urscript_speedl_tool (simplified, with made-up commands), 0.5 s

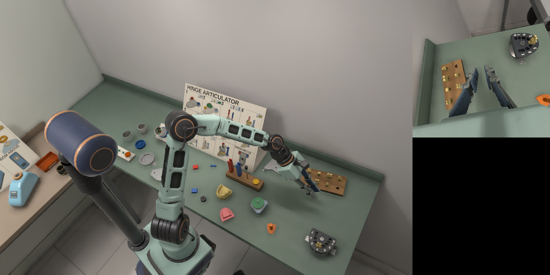R 232 1085 638, 53 79 -30, -49 -1 -87, 20. Base. Camera 1191, -13 73 67, 98 18 0

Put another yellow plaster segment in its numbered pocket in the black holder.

speedl(in_tool([-0.101, -0.174, -0.016, 0.07, -0.08, -0.09]), a=5)
rq_move(218)
set_base([0.000, 0.000, 0.000])
